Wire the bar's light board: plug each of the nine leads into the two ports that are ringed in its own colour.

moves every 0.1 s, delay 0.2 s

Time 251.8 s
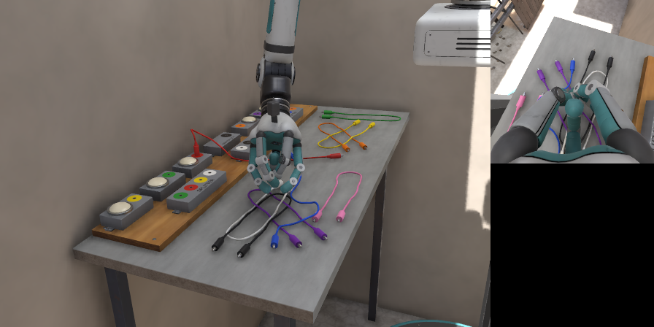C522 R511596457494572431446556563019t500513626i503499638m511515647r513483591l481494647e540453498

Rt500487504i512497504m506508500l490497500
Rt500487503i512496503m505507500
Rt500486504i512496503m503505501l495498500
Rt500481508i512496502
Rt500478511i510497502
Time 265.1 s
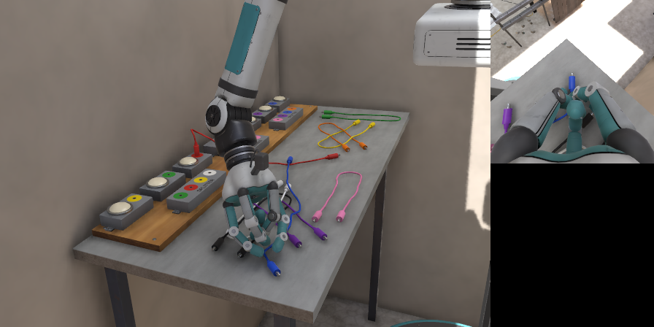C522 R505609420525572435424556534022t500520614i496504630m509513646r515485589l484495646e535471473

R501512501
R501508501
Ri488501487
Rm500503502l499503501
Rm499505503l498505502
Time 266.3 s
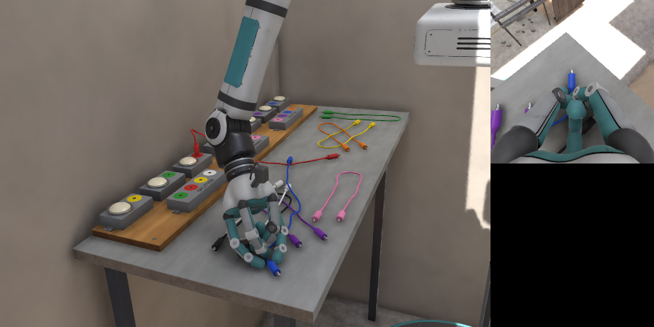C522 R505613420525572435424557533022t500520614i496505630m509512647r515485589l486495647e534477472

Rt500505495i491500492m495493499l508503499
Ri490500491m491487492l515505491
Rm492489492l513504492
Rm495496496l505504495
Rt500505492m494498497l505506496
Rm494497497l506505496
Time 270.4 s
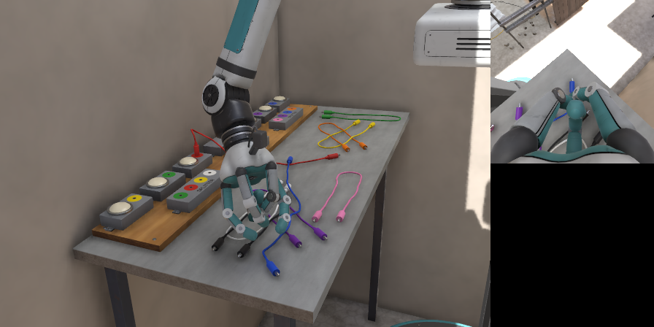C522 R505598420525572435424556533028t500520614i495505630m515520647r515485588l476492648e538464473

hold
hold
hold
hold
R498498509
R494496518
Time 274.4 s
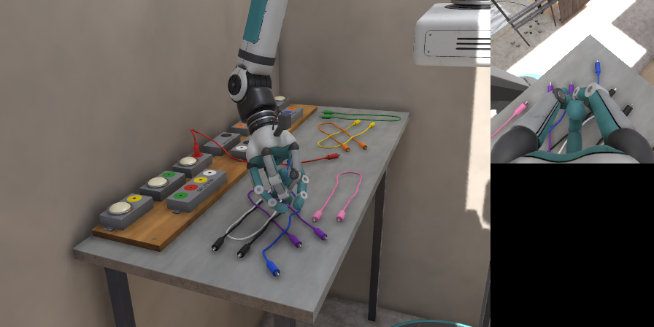C522 R516598438525572435425557534021t500521613i495505630m508512647r515485588l486495647e538457484

R487513477500501499500
R488514478500500501500
R489514479500499502500
R489515480499497503500
R491516483499497503500
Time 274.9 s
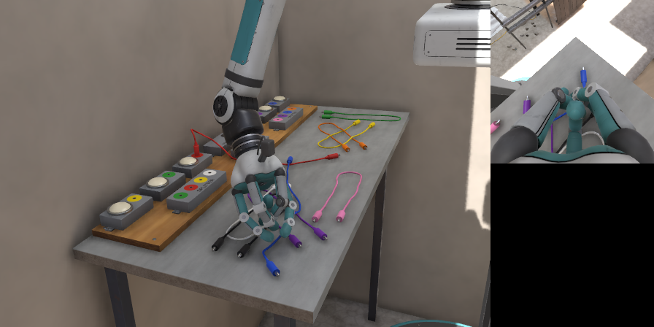C522 R509605426525572435427558535022t500520614i495505629m508512647r515485587l486495647e536467477

R495515490
R499511497t500507489
R501507500
R501504501t500507489
R501502501
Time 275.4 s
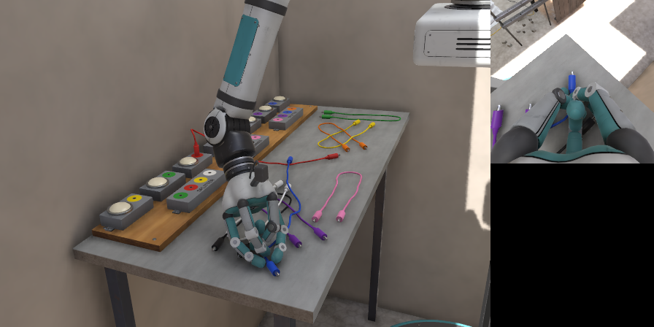C522 R505613420526572435424557533022t500521613i495505630m508512647r515485588l486495647e534476472

Rl500501501
Rm499503501l499503501
R502500500m499505501l498505501
Rm499506501l497506500
R502501500m498507502l495507501
R501502501m498507502l494506500
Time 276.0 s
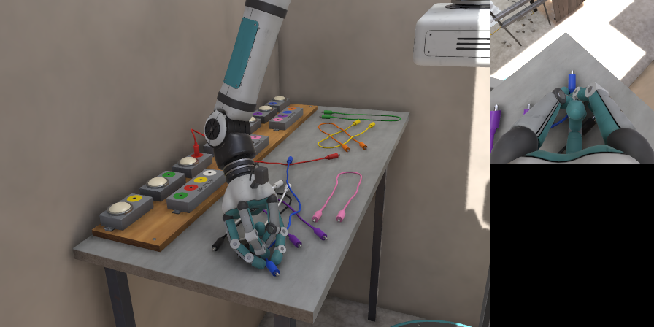C522 R505614420525572435424557533021t500521613i495505630m509511646r515485588l488495647e534478472

hold
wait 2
R502502501t500503499i490500488m490487490l515504491
Rl516505489
Rt500503497i489500488m493489492l513503492
Rm493493494l509505494
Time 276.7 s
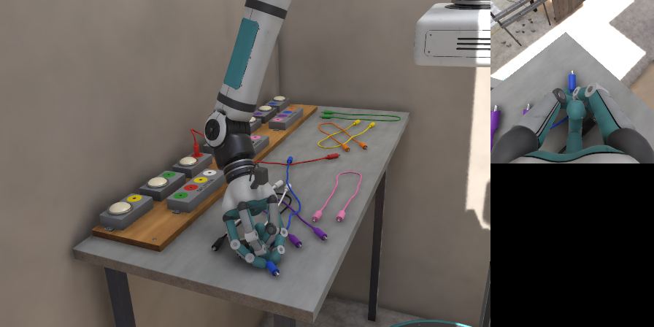C522 R505614420525572435424557533018t500521614i496505630m506507644r515485589l491497643e534478472

Rl509506494
hold
Rt500504497
hold
hold
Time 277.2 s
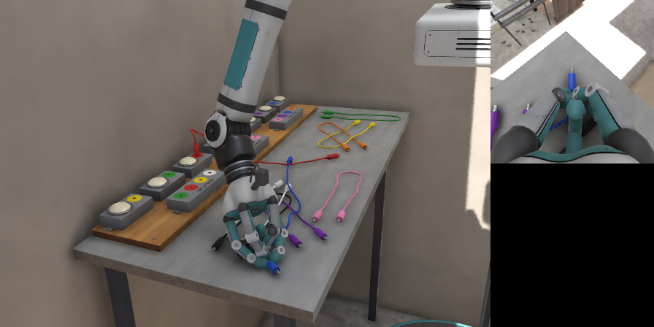C522 R505614420525572435424556533017t500520615i495505630m506506643r515485588l491496643e534478472

R501496500
R501491501
R502480505500500501500
R503469511501501501500
R504460523503501503500
R506456536506499505500
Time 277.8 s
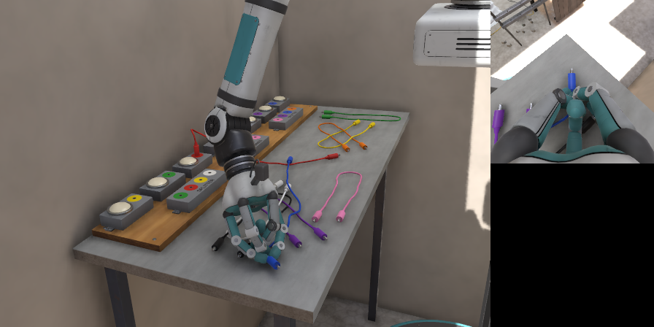C522 R505611420525572435424556533018t500521616i496505631m506506643r515485589l492497643e535474472

R508459545509496508500
R509465550512494510500
R509471554514493512500
R509475556515491513500
R510478557516490513500
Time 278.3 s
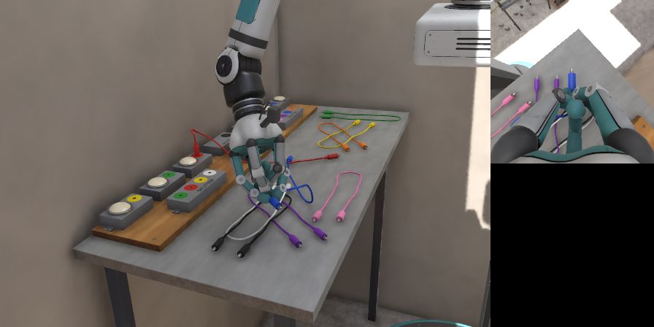C522 R508591440518582446417542536018t500520617i495505630m506506643r515484588l492496643e543449481

R510480558517489513500
R510482558517489514500
R510484559516489514500
R510486560516490513500
R510488560515490512500
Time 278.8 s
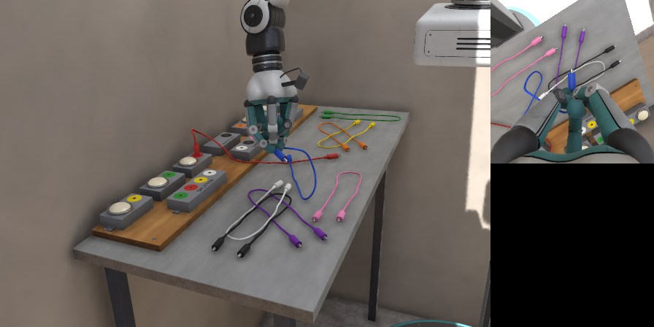C522 R512580470503596472405511528018t500521616i496505631m506506643r515485589l492496643e558429490

R509490560515490512500
R510491561514491512500
R510492561513492511500
R510494562513493511500
R510496562512494510500
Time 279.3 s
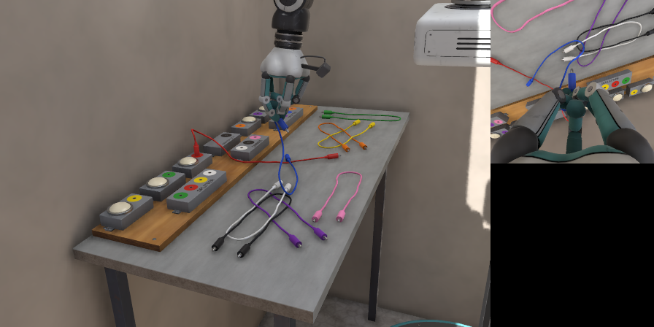C522 R516574502484599497402484510018t500520617i496505630m506506643r515484588l492496643e571420499

R510497563511495510500
R511498566510496510500
R511498567509496510500
R511499565509497510500
R510500564509497510500
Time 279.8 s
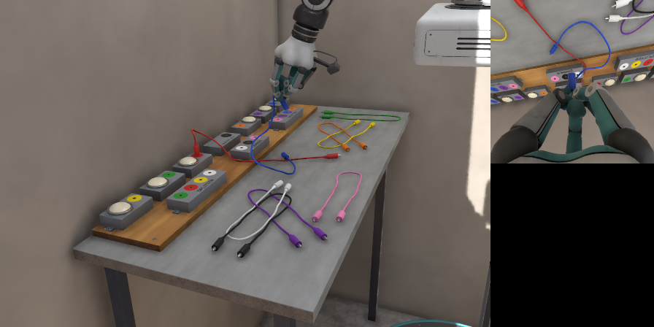C522 R521571534466593513406466495018t500521616i496505631m506506643r515485589l492496643e577418511

R509502564509497510500
R509503563508497510500
R510506562508497510500
R510508562507497510500
R510510561507497510500
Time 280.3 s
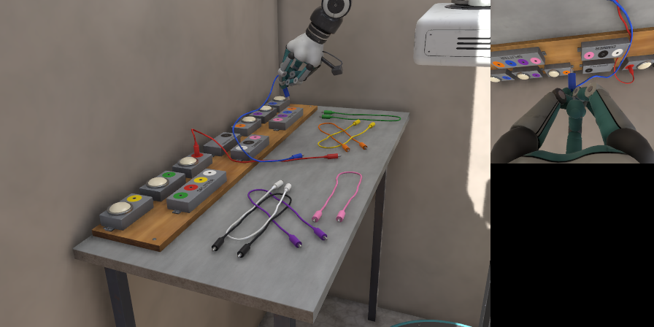C522 R525572568449583523414451483018t500521616i496505631m506506643r515485589l492497643e580424530

R509513560508497509500
R509518558507497508500
R508522555506497507500
R507526546505499505500
R505529535503501503500
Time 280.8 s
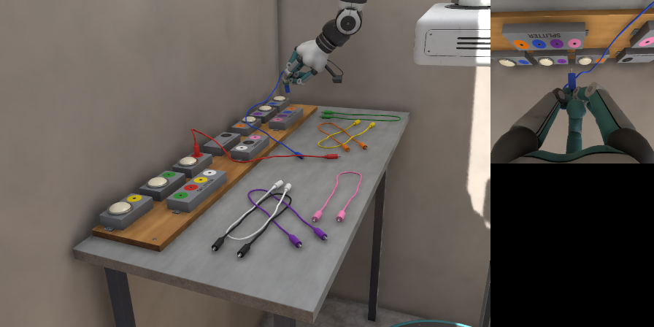C522 R529578600434569529425441472018t500520616i496505631m506506643r515485589l492497643e586438553

R502527521
R501522510500501500500
R500512503
R501504499
hold
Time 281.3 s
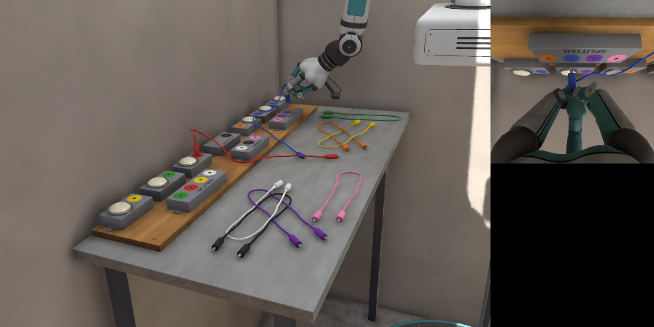C522 R531592617431565531428438469018t500521616i496505631m506506643r515485589l492497643e588455566

hold
hold
hold
R499499499
R499499498
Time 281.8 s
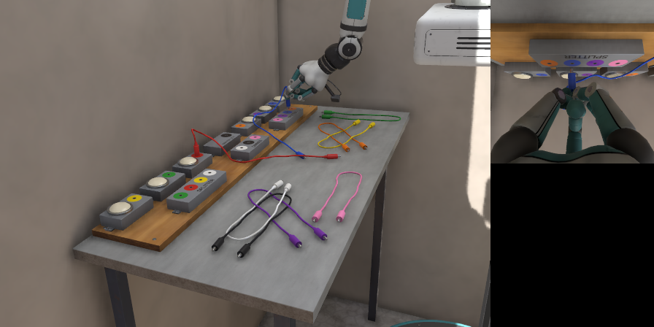C522 R531594617431565532428438469018t500520617i496505631m506506643r515484589l492497643e587457567

hold
hold
hold
hold
hold
hold
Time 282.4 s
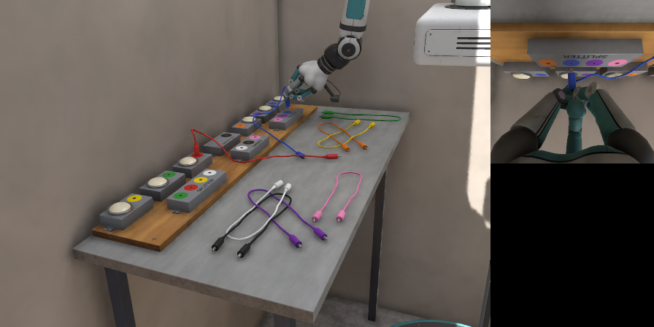C522 R531594617431565532428438469018t500521616i496505631m506506643r515485589l492497643e587457567

hold
hold
R501500499500501501500
R502501499500501503500
R502502499500501504500
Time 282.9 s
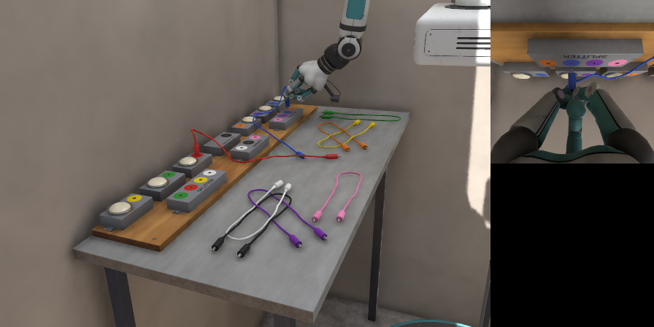C522 R531594617431565532428438469018t500520617i496505630m506506643r515484588l492497643e587457567

R502503499501501504500
R502502499501501504500
R502502499500501504500
R501501499500501503500
R501501499
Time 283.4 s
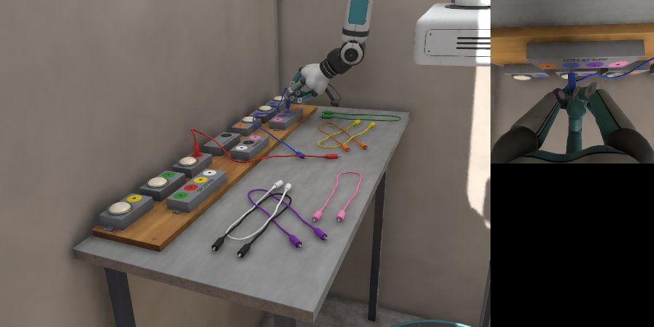C522 R531595617428560533431434470018t500521616i496505631m506506643r515485589l492497643e588460568

R501502499
R501503499
R501503499
R502503498
hold
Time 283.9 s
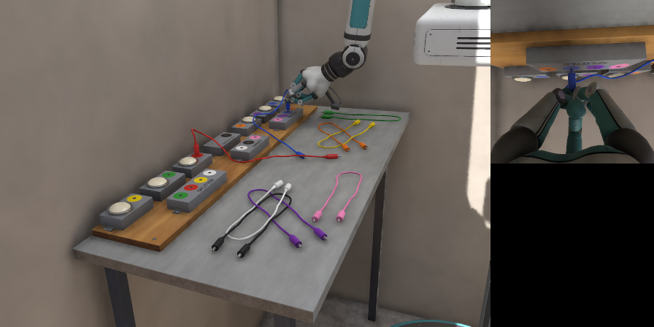C522 R531597617426559534433432471018t500521616i496505631m506506643r515485589l492497643e588462570

Rt500503496
hold
R500501499500500500500
Rt500503497
hold
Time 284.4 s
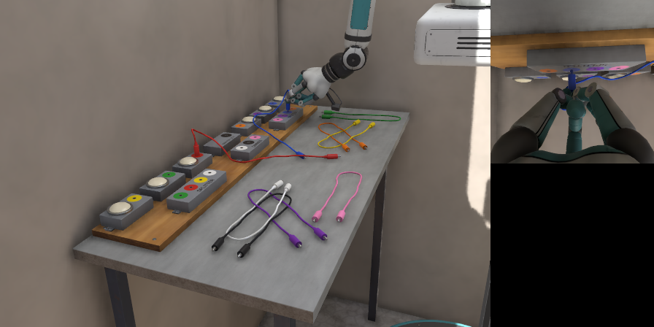C522 R532597617426558534433432470018t500520616i496505630m505507643r515484588l491498643e588462570

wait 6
R500500499
R500498499
R500497499
R500496499
R500495499
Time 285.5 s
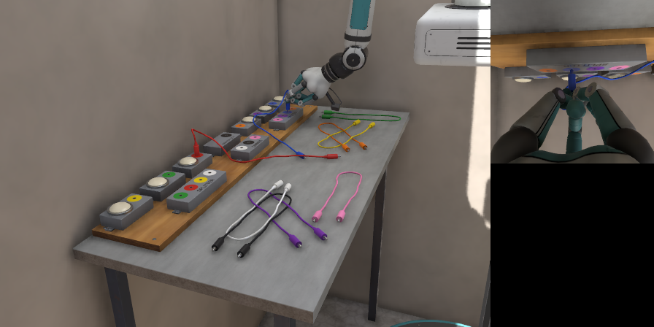C522 R531597617426558534433432471018t500520616i496505630m506507643r515484588l491497643e588462570

R500494499
R502496498
R503499498
R503500498
R502501499
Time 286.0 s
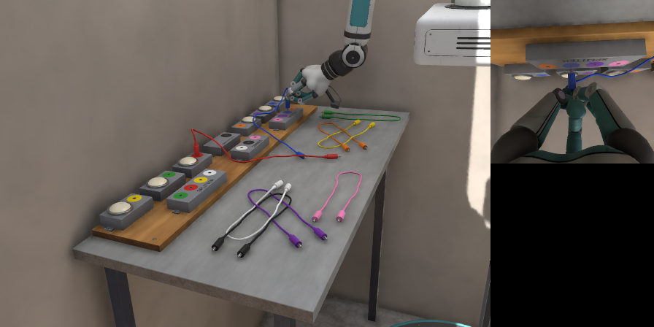C522 R531595617426558534433432471018t500520615i496505631m506506643r515484589l492497643e588461569

R501502499
R501504499
R501504499
R502503499
hold
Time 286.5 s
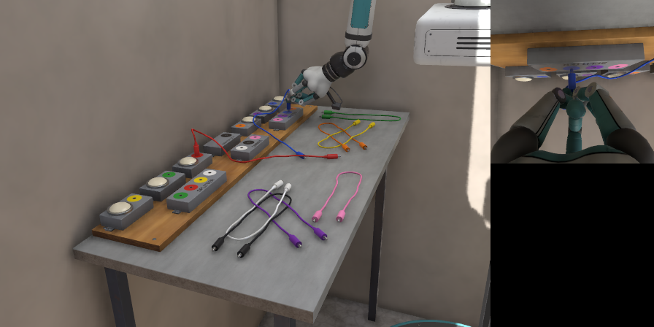C522 R532597616426558534433432471018t500520616i496505630m506506643r515484588l492497643e588462570

hold
hold
hold
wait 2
R500500498
R500498499
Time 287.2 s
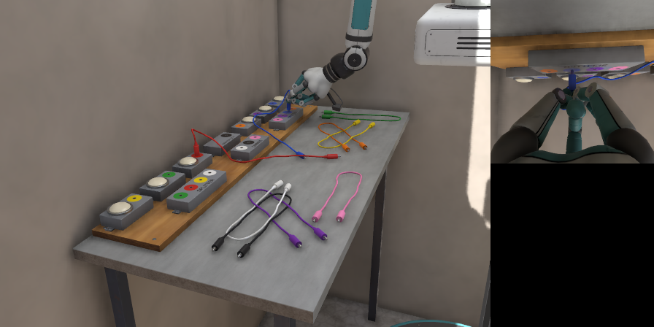C522 R532597616426558534433432470018t500520616i496505631m505507643r515484589l491498643e588462570

R500497499
R500496499
R500495499
R500495499
R498496501
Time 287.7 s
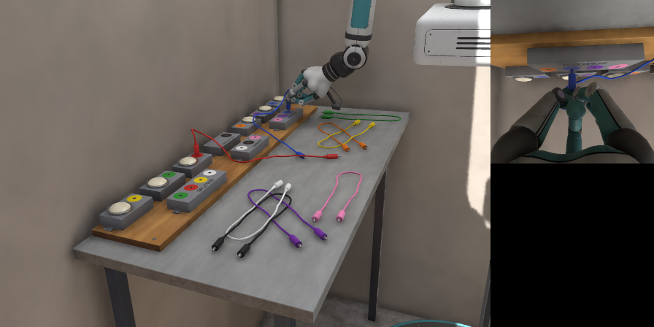C522 R532596616426558534433432471018t500520616i496505631m506506643r515484588l492497643e588462570

R495498502
R496500501
R499502500
R501502499
R501503499
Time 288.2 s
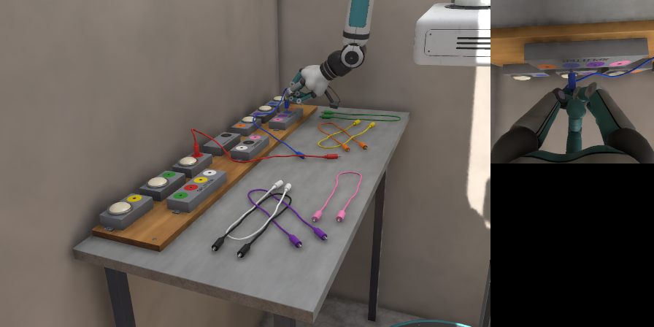C522 R530596617426558534433432471018t500520616i496505631m506506643r515484589l492497643e588461569

R502504499
R502503499
hold
hold
hold
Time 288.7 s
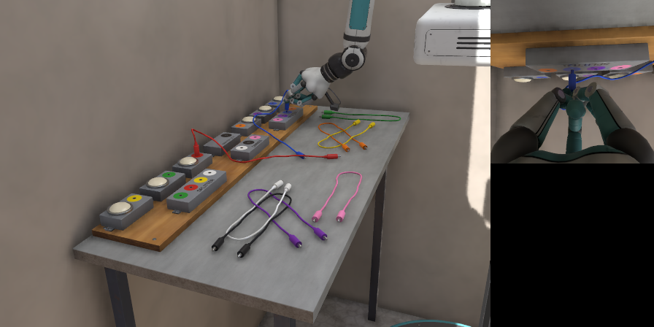C522 R531597617426558534433432470018t500520616i496505630m506507643r515484588l491497643e588463570

hold
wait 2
R500506499498500497500
R500510498497500494500
R501511497497500494500
R503511497
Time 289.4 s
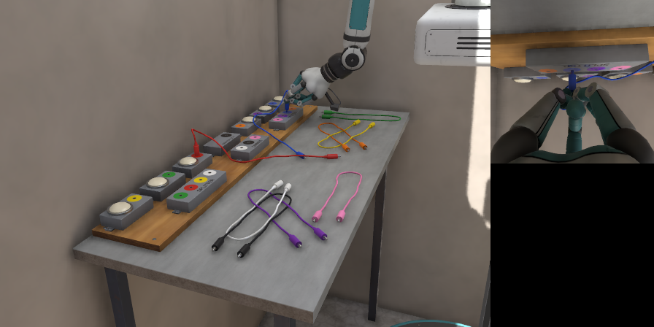C522 R531598617427559534432433471018t500520616i496505630m505508644r515484588l491498643e587463570

R505513497l512501493
R505514497l513501493
R504513497t500503496
hold
hold
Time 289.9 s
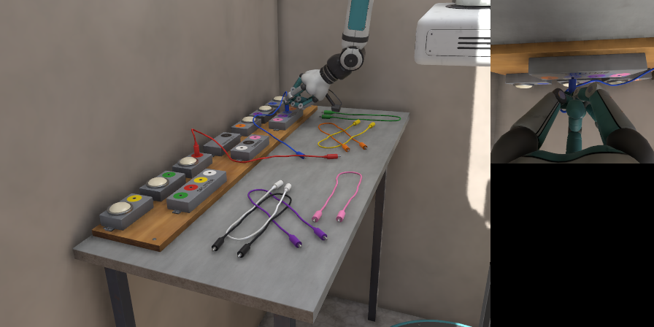C522 R532600617429562533430435472022t500520615i496506631m500514644r515484588l486504644e587464570

hold
R499508498
R498508498
R498508498
hold
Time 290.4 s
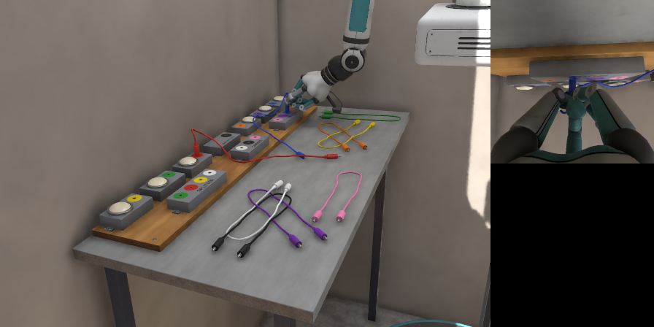C522 R532601617429562533430435472022t500520615i496505630m500515644r515484588l486505644e587464570

R499508498
hold
hold
R496500501
R493493503
R493493503
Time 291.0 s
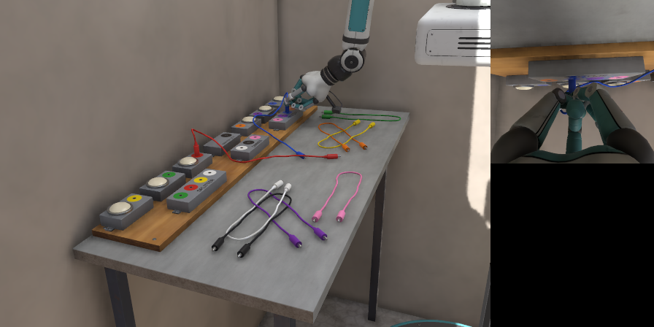C522 R532601616429563533430435472021t500520615i496505631m500514644r515484588l486505644e587464570

Rm494492495l510505494
R499499500t500504497m491496495l507508495
hold
Rt500505493i491499492m504505500l494498500
Rt500506491i490499490m506506500l492497500
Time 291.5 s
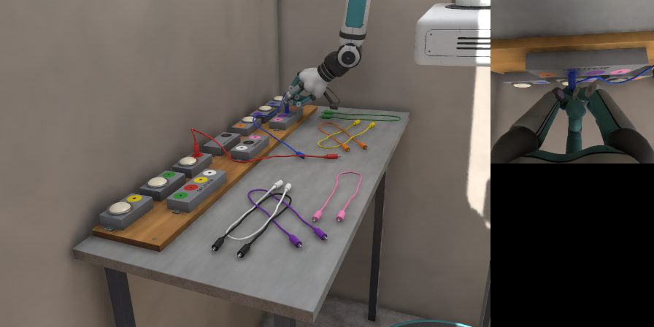C522 R530599617430564532429436473018t500520616i496505630m506507643r515484588l491497643e586462569

Rm506506500l492497500
Rt500505492m504505501l494498501
Rt500505492m500501502l500500502
Rm497498502l504501502
Rm496497501
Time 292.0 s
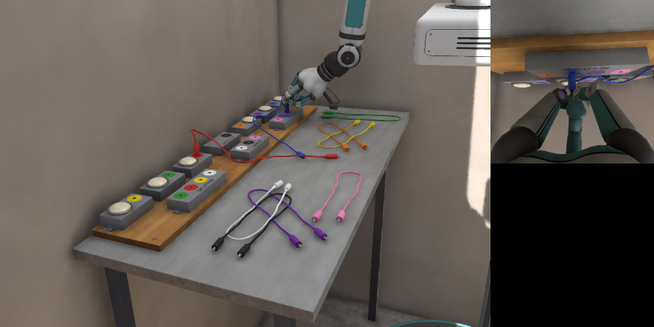C522 R530599617430564532429436473024t500521614i496505631m512513643r515484588l483494643e586462569

Rt500505493m498498501l502501501
hold
Rl500500501
Rm499500501
hold
Rt500505492
R501497498
R506487492
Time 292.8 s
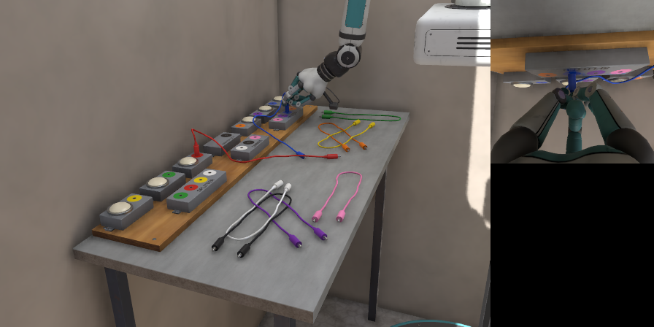C522 R530599617430564532429435473022t500520614i496505631m508512647r515484588l486495647e586462569

R512474484499499499500
R515467469498491496500t500506493
R513467455497482494500
R508474448498474491500t500506493
R504482447499469489500
